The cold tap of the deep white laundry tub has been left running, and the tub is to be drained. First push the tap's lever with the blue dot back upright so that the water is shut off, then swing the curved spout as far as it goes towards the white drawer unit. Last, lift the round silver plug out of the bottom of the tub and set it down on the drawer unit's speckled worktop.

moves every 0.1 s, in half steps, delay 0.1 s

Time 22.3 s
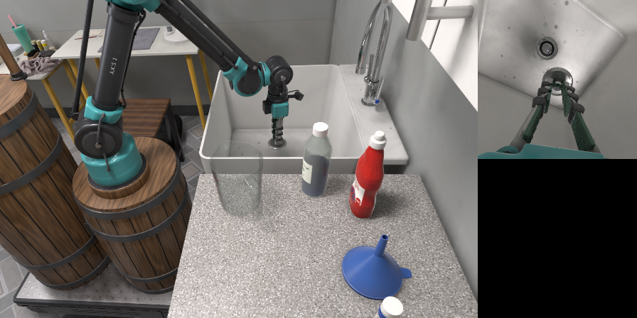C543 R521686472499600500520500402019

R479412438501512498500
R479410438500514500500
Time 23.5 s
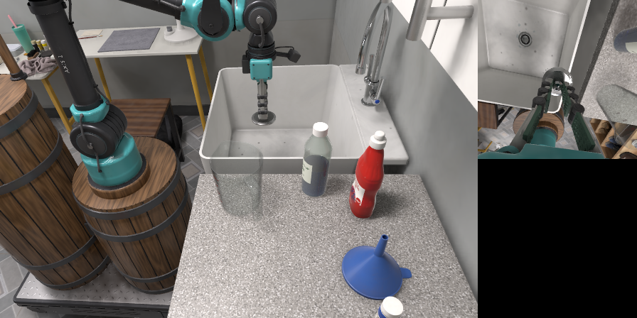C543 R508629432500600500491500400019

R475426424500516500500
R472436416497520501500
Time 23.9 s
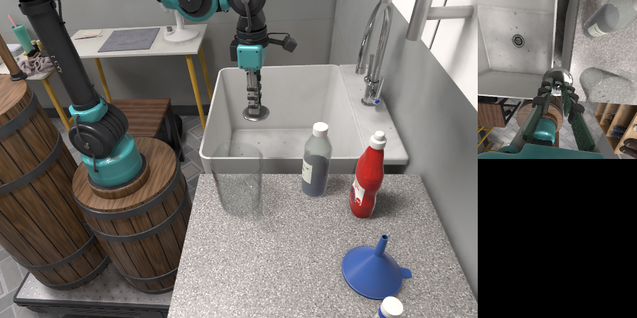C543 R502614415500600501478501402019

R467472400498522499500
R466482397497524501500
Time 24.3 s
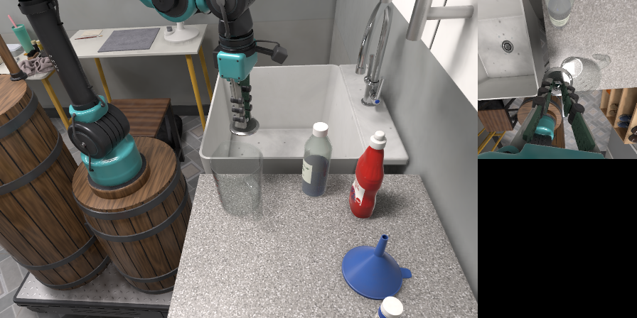C543 R496609396500600501464501407019

R466500395497526501500
R466498395497526501500
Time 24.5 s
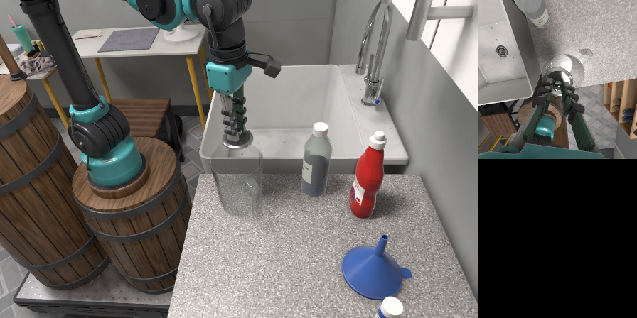C543 R492609382500600501453501412019

R466500397497526501500
R466506397497524501500
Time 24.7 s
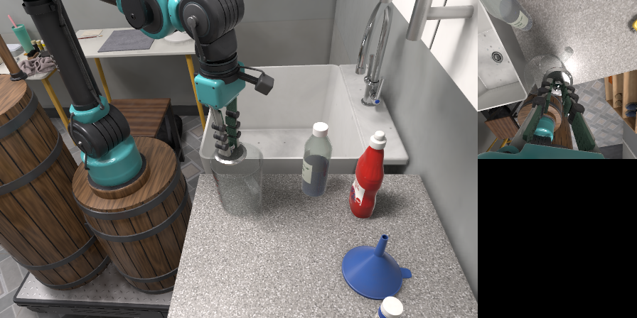C543 R488609371500600501444501417019

R467518400497524501500
R472540410497522501500
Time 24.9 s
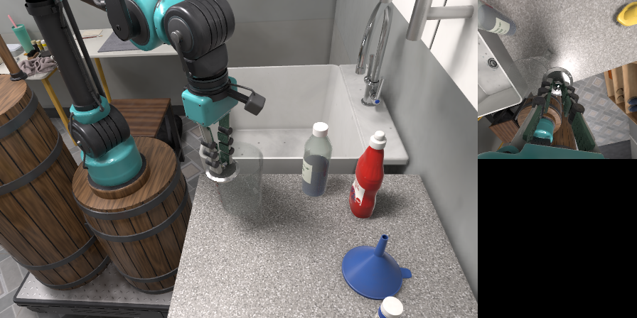C543 R485610363500600501439501421019

R475562424498518499500
R481584445498514499500
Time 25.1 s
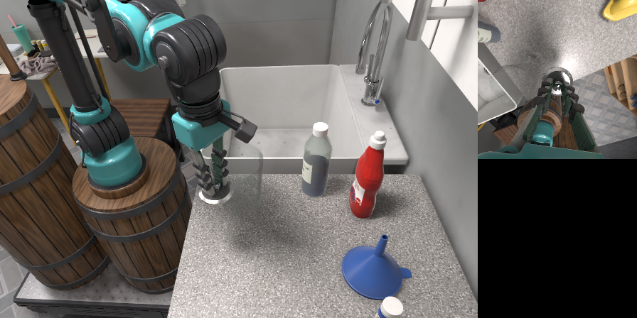C543 R482616351500600501431500427019

R486594461497508501500
R488594473499506502500
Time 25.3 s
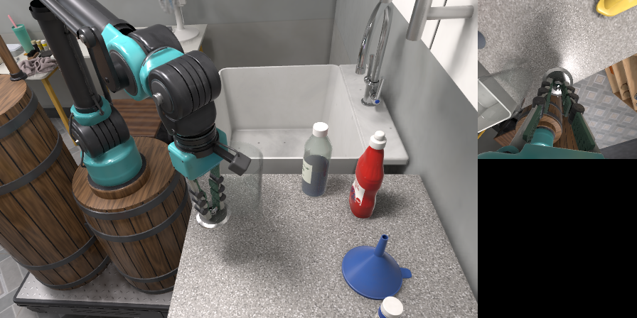C543 R480626345500600500428501431019

R491586478
R494564485500504500500
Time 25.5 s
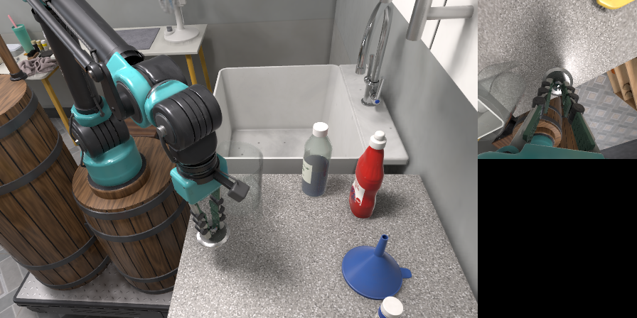C543 R479636342500600501427500432019

R496538492
R498514499
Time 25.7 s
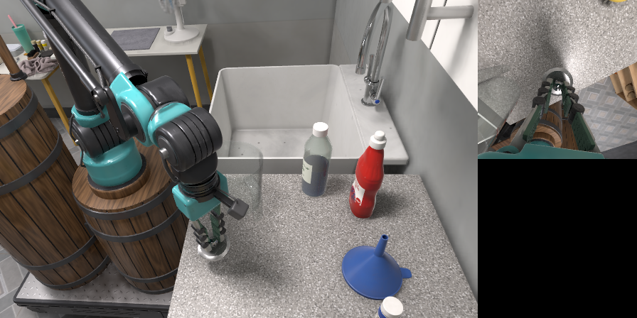C543 R478643340500600501426500433019

R497502501
hold
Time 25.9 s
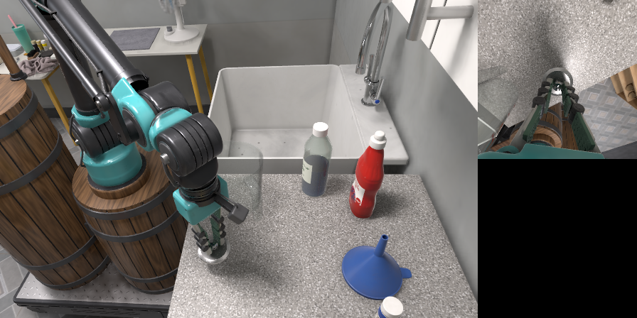C543 R478644340500600501426500433019

hold
hold
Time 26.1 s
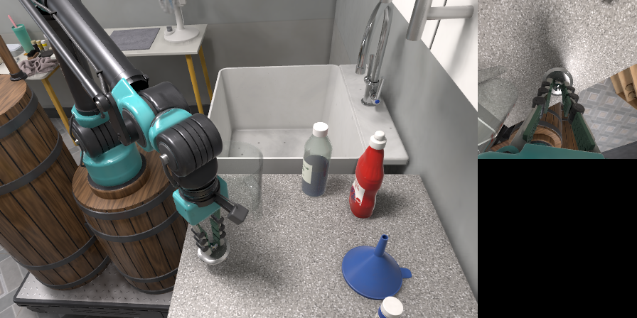C543 R478644340500600500426500433019

hold
R499496504
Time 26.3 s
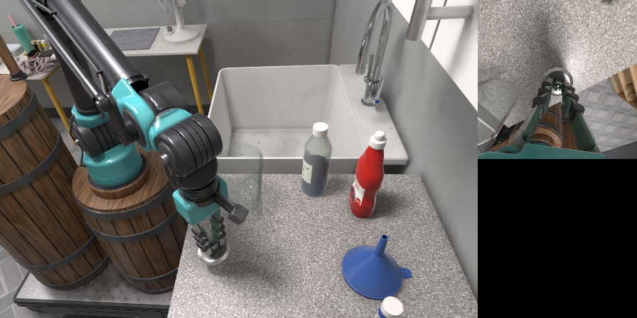C543 R478644340500600501426500433019

hold
R501496504
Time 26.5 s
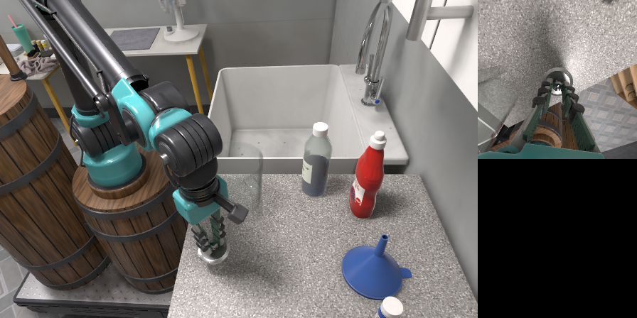C543 R478644340500600501426500433019

hold
hold
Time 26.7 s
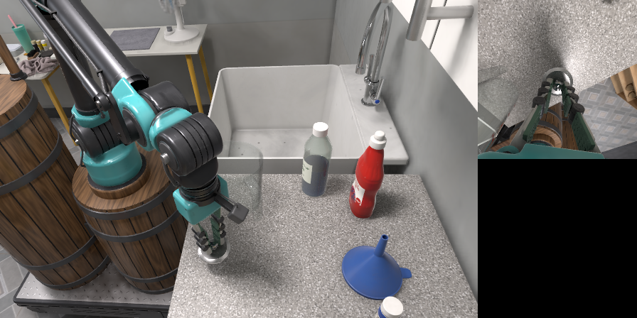C543 R478644340500600500426500433019

hold
R497510503
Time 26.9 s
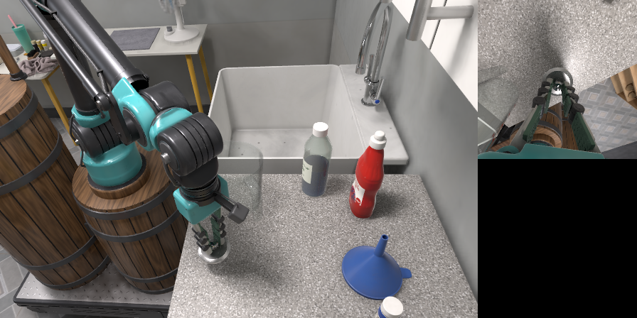C543 R478644340500600500426500433019

R497524503
R497534501
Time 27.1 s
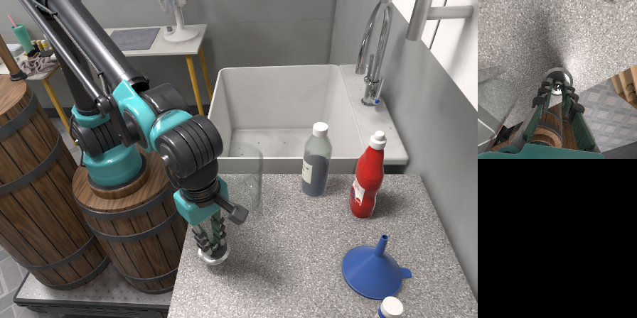C543 R478646341500600500426500433019

R497536501
R497530501
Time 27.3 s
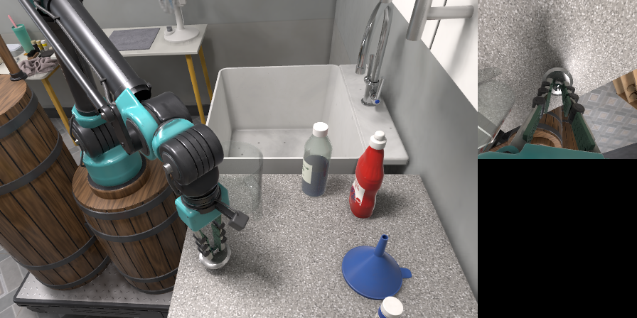C543 R478650340500600500426500433019

R499520502
R499516502
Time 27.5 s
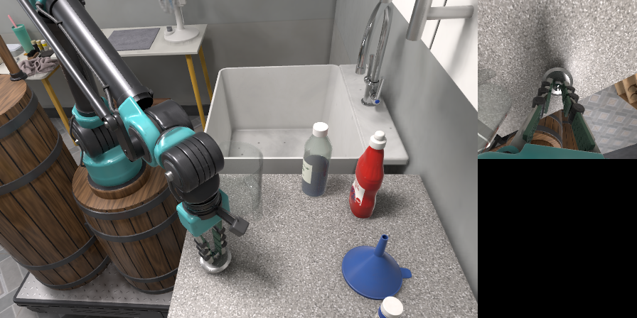C543 R478654340500600500426500433019

R499512502
R499506504
